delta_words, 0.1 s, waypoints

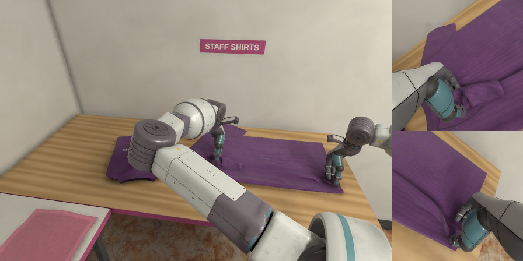R 574 740 763, -7 90 -42, 16 43 89, 39, tips 22 27 153, 30 87 154, 6 86 154. L 91 737 919, -8 89 -45, -16 -46 -87, 48, tips 22 -23 153, 30 -93 154, 6 -90 154. Base. Camera 1573, -1 54 84, 100 2 0

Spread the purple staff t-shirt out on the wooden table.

R up 1 away 3 tipaway 1 open 2t500499500i500503500m500502500 L up 1 away 4 tipaway 1 open 3t500501500i500499500m500496500 B500500500
